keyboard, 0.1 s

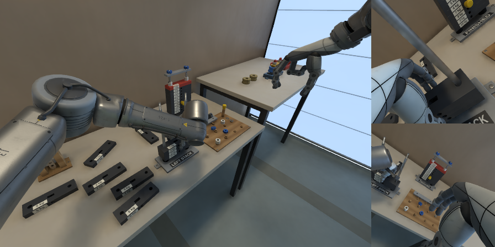R 320 200 462, 0 100 0, -59 0 81, 61, tips 12 12 134, 26 90 136, 7 90 136, -11 43 71. L -45 484 529, -9 100 -2, 68 4 -73, 62, tips 12 -12 134, 25 -90 136, 7 -90 136, -11 -43 71. Base. Head -11 36. Camera 572, 0 59 81, 100 0 0

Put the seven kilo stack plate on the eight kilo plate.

L> r7 x1
